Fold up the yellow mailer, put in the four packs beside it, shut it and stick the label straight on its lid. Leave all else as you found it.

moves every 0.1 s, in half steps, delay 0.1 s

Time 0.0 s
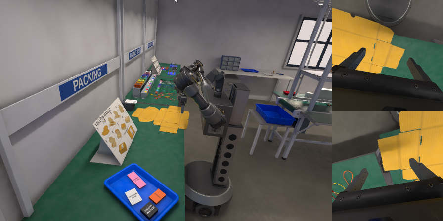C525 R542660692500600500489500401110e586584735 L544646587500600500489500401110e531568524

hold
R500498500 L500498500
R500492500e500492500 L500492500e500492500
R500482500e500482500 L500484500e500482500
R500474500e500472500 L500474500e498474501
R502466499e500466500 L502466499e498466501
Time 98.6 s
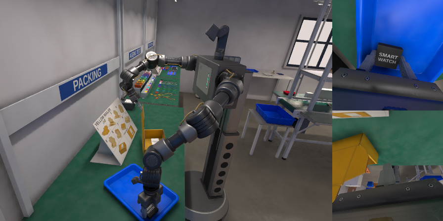C525 R465642565556583491494515599000e475555602 L495686391500600500565500576058e540577409

L500500500
hold
L500496500
L500472500
L502442506
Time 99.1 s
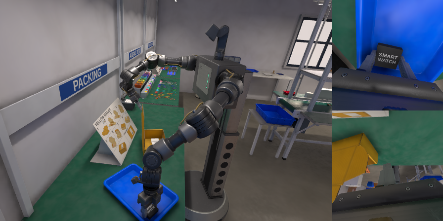C525 R465642565556583491494515599000e475555602 L495685391500600500565500576057e540577409

L505418536500506500500
L511412574500512500500
L517434611500518500500
L521464635500522500500
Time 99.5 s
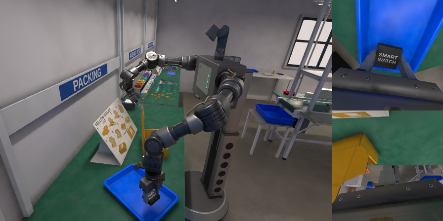C525 R465642565556583491494515599000e475555602 L496670400500600499569501572057e546566403

L520484648502526499500
L521490652501528498500e473490515
L523490649501530498500e455494526
L521488652502530499500e443494536
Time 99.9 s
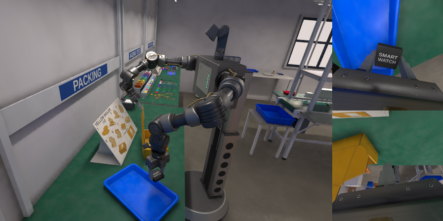C525 R465642565556583491494515599000e475555602 L500667428500600500581500559057e545562403

L516488649500530500500
L510488650500530500500
L498488651501530498500
L488488650501528498500
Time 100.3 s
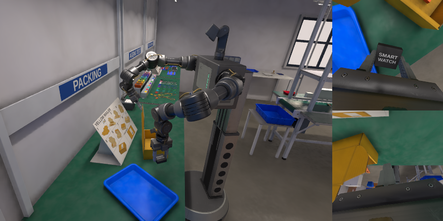C525 R465642565556583491494515599000e475555602 L503664458499600499591501541057e532562412

L479486648500526500500
L478486646500526500500e411498618
L477488649502524499500e419498627
L476488647502520499500e431496630
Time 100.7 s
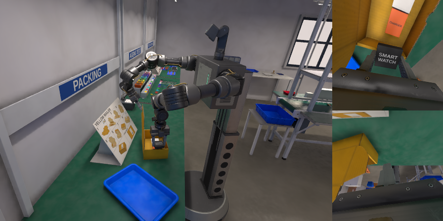C525 R465642565556583491494515599000e475555602 L499661491500600500598500521057e510563440

L478488638
L480490627
L485502599
L490514571
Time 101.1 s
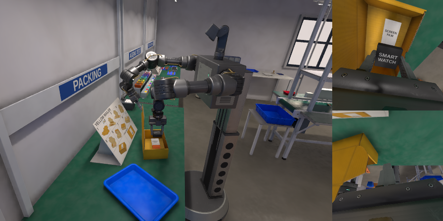C525 R465642565556583491494515599000e475555602 L495660514500600500599500517057e502563458

L495514536
hold
hold
hold
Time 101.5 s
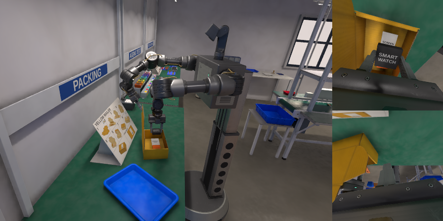C525 R465642565556583491494515599000e475555602 L494662521500600500599500517057e500565468

hold
L500522500
L500546500
L502568499
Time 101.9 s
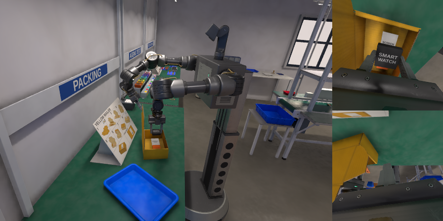C525 R465642565556583491494515599000e475555602 L494665521500600500599500517057e500566467

L499574498
L502568499
L502552499
L501532502
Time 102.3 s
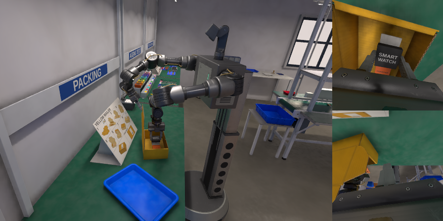C525 R465642565556583491494515599000e475555602 L495678521501600500599499517057e501576469

L500520500500502500514
hold
hold
L500502500
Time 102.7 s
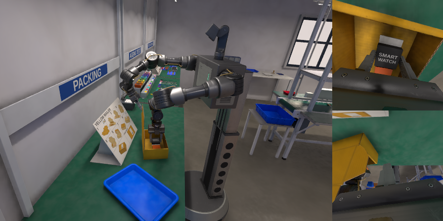C525 R465642565556583491494515599000e475555602 L494682521500600500599500516067e502580470

R503502497 L500494500
R517512485500500506500 L500466500
R534526472500500515500 L499430498
R546536461498498532500 L498392494
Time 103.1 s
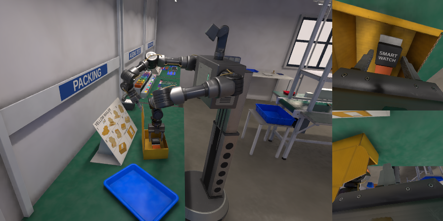C525 R467643563553584491493515599000e475555603 L494678521500600500599500516071e502578470

R550538456494498547500 L498368484498500501497
R549536452490500558500 L497360464498500501496e501388456
R550534454490502558500 L495366450500496500500e512374451
R549534452492500558500e500512494 L493380442497484497500e518378458
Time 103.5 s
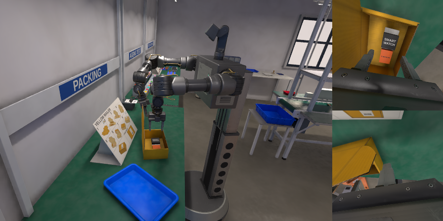C525 R476651555524596489488515598000e475559616 L494653516499600500599501516067e500561464

R547536452492500558500e500518461 L494398446495468495497e522388474
R548538454491500554500e502526435 L495422456488444493500e515412496
R547540459493500545500 L496440468485424490497e511430518
R540540465495498528500 L496452478482414488500e507444525
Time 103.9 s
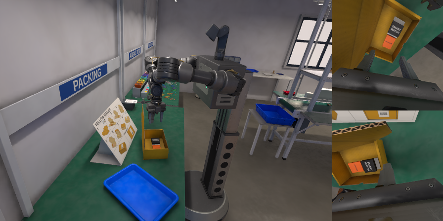C525 R486658545487598484482514597000e475563610 L493634506503600495590499543061e504538457

R530540472497498513500 L496458478482412488497e506458521
R516526483 L496460478486412485500e507464513
L496462478489412482497e509478496
L497462480493412481500e510484485
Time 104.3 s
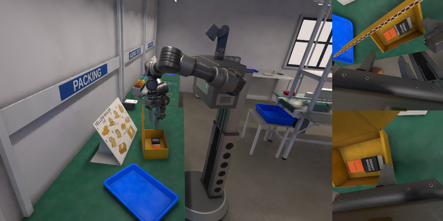C525 R491665541478596482480514597000e477570599 L492625502518598491549499587055e506529461

L497464482495412481497e512488476
L497462480497412480500e515492463
L497464480499410480497
L499464480503412481500
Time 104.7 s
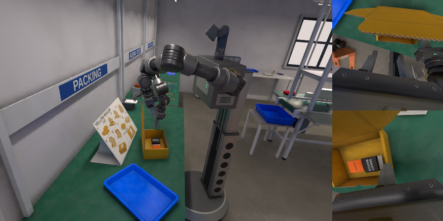C525 R491665541479596482480514597000e476570599 L491617498533594504490500599049e508526456

L499466480508412481497
L497464480509412481500
L496464478512412482497
L494464477515414486500
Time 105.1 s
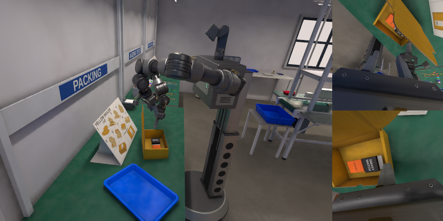C525 R491665540479596482480514597000e477570599 L490609494534588533429501571043e517533434

L490464476518412489497
L481470474518410491500
L472480472519412493497
L460498475519418495500
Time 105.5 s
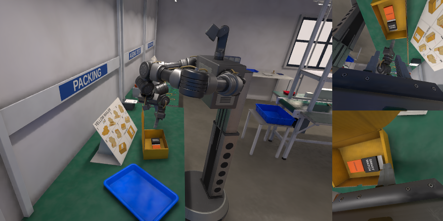C525 R491665541479596482480514597000e476570599 L487604489515582556403501525037e528541418

L455512479517430495497
L452530482512454497500
L455540487504480499497
L471532493
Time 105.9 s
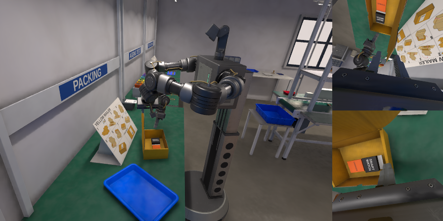C525 R492665540479596482480514597000e476570599 L479607485492576565401503484031e539552407

L489514497
hold
hold
L502498501
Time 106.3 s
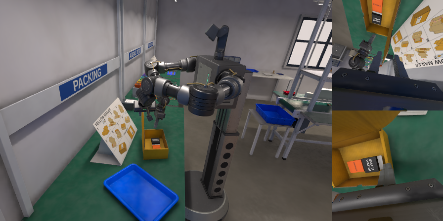C525 R491665541479596482480514597000e477570599 L476610484491576565401503483031e538554408

R500504500 L498506507
R500512500 L494518518
R500516500 L495532528
R500514500 L495540536502500499500
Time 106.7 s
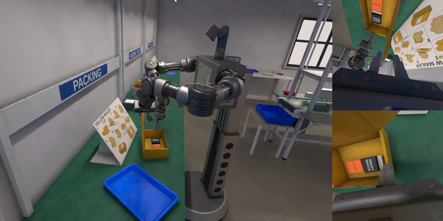C525 R491666540479596482480514597000e477571599 L476613486491576565401503484031e537554409

R500512500 L494546541502500499478
R500510500 L492546539
R501512502 L493544537499500498500e473522522
R501516502 L494540533e478516520
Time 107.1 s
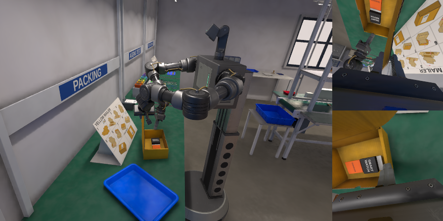C525 R491667540478596482480514597000e477572599 L475621494492575565401503484014e532560412

R501518502 L496530524498500509500
L504516514495500528500
L509506504492500548500
L510500499490500558500
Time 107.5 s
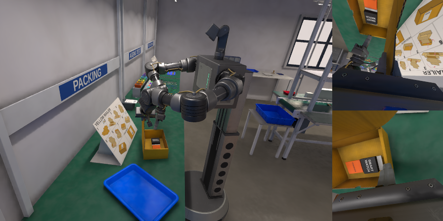C525 R491667540478596481480514597000e477573599 L475626499483576563402492484008e531563414

L508502500490500565500
L504504499489500567500
L500506500490500571500e561558472
L498510501488500573500
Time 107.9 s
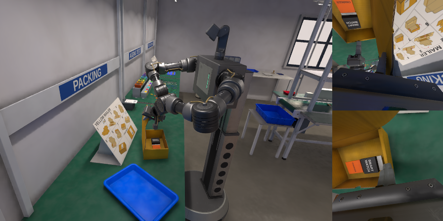C525 R491667540478596481480514597000e477573599 L477626499452565559415450487009e542570406

L496512501489498575500
L496514501487498578500
L494514500488498580500
L493516496486498580500
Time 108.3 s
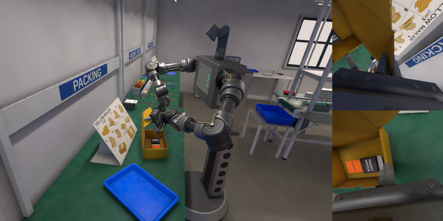C525 R491667540478596481480514597000e477573599 L478628499426538555450414492009e555587403

L490516494486498582500e548610541
L488518495486498580500e529596548
L488518495487498578500e516582552
L489516497490498571500e504572553
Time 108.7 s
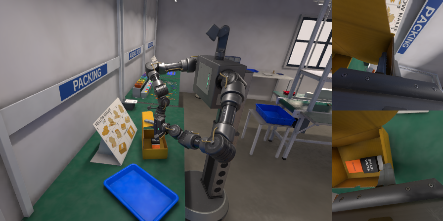C525 R491667540478596481480514597000e477573599 L476631499415500553501400501009e564608410

L491512496490498558500
L494510500492500541500
L498504499499500511507
L504498501507500471500
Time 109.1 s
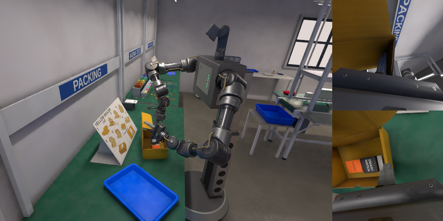C525 R491667540478596481480514597000e477573599 L475632498419474553534406506008e565619418

R496502509503500497500 L509492502511500439500
R492468525502500493500 L511488503513502424500
R479440539504500484500 L518484497514502420515e489408441
R468428550506502467500 L534476487512502420500e491384434
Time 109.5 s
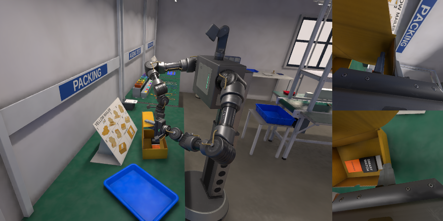C525 R490664543481597483481514597000e476571601 L477631498415504552495400499023e566611412

R460438554508502450500 L550466470510500427500e503368433
R456446553506500443500 L561454455508500438500e523362436
R451452550507500440500 L560454439506502453500e545370445
R450456546507500440500 L555468426501508471500
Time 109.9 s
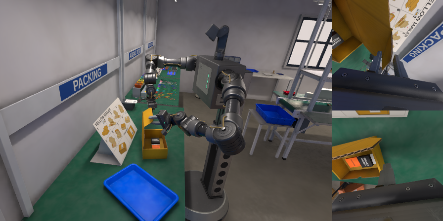C525 R482652554513598487486515598000e475560617 L487623492425538554451413492031e566588399

R448458537508500442500 L540486423491520480469
R446464522507500447500 L521504428482538478500
R445470504505500455500e506484381 L502514435474552474500
R446480489504502468500e515492362 L490520439473558470500
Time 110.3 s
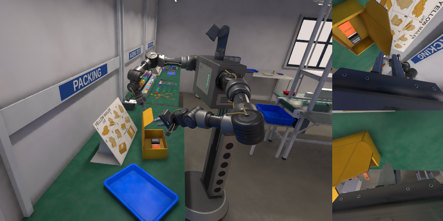C525 R472644560549587491492515599000e475556613 L494621478442553561438422508014e578570392

R454484483503502481500e519500377 L485520444473560468500
R476490486 L487522450473560468500
L487524460472560470500
L483526467472560470500
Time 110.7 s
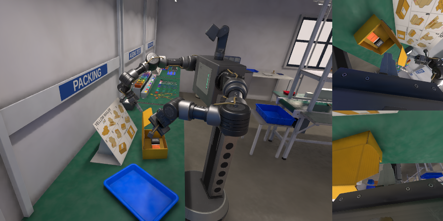C525 R465641557559580492494514599000e477556590 L492625467481573565434441547000e565563395

R501502504 L476532473471560468500
L472540480473560468500e331444611
L471544483473558470500e333438637
L469544485474554472500e343446659
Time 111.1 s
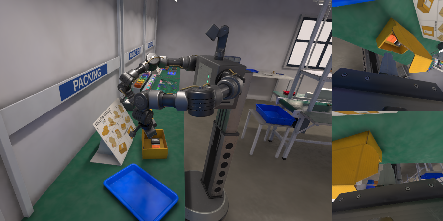C525 R465641558559580492494514599000e477555590 L488633461521584550451465580000e536556409

L470540487475546477500
L471536491481536484500
L476528494489524490500
L484518496495514495500
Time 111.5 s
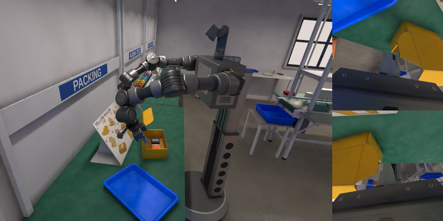C525 R465642558559580492494514599000e477555590 L483640459545585528472484594000e510550439

hold
hold
hold
hold
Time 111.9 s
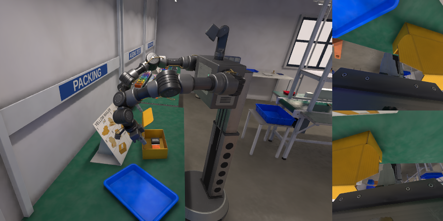C525 R465641558559580492494514599000e477555590 L481642458547585525475485596000e506552448

hold
L501500502
L501500502
hold
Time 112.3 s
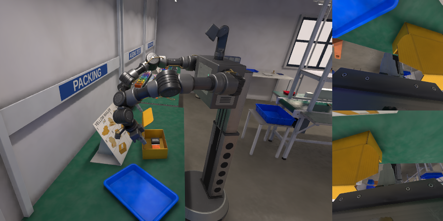C525 R465642558559580492494514599000e477556590 L481642459547585525475485596000e506552448

hold
R508502492499502504500 L496498516500502500500
R514500484498502509500 L493498529500504500500
R514498482498502509500 L495500530
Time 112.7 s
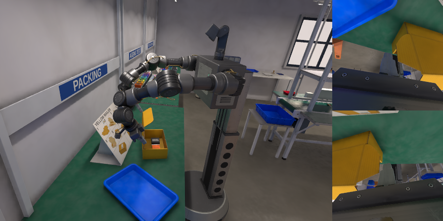C525 R466642557557581491495514599000e477555591 L481642460547585525476485596000e506552448

R507498488 L497500521
R507500488 L501500512
R509500487 L506500509
R514500492 L512500507
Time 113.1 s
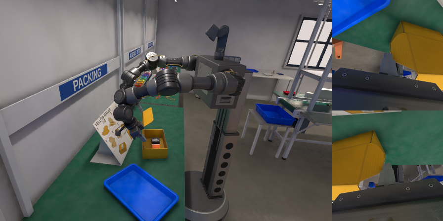C525 R467642554555583491495514599000e476555596 L481642464547585524477486596000e505552450

R519500495 L518500512
R528500495e494494526 L524500514
R533502493e492496533 L529502517
R537504492498500501500e495504535 L532504520e518494460
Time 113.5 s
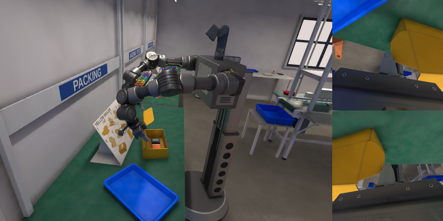C525 R471642554554583491495514599000e476555599 L484642465547585523477486596000e507551446

R538504488497500503500e495510536 L533504522
R537506484497500505500e497510530 L529506525
R535508483497502505500e498508525 L527506526502500501500
R532508481497502505500 L525508531501500504500
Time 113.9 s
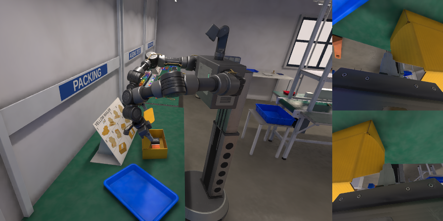C525 R478642552552585491494514599000e475555605 L491642469547585524477486596000e510551439

R530508480498500507500 L524510529502500506500
R529510478498500509500 L520510530500500508500
R526510474497500511500 L516510531499500513500
R521510463497500511500 L509510541499498513500
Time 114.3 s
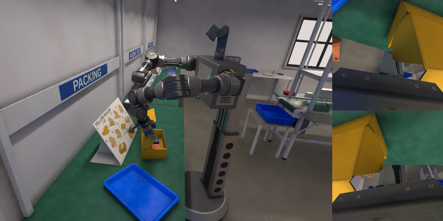C525 R484644548548587490494515599000e475557608 L495644475543587523478485596000e513552434

R516512452497500511500 L501512551499498513500
R511520462498500515500 L500520539499500513500
R507528480497500519500e499522498 L500528523499500519500
R507534496497500528500 L506534507497500528500
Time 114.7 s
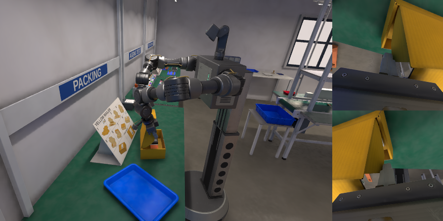C525 R487647541539591488492516598000e475558604 L496647483535591522479484597000e514554432

R513538501495500535500 L511536503495500536500
R517538502493500543500 L518538504493500543500
R517538502492500548500 L518538504492500548500
R517536502493500545500 L518536504493500545500
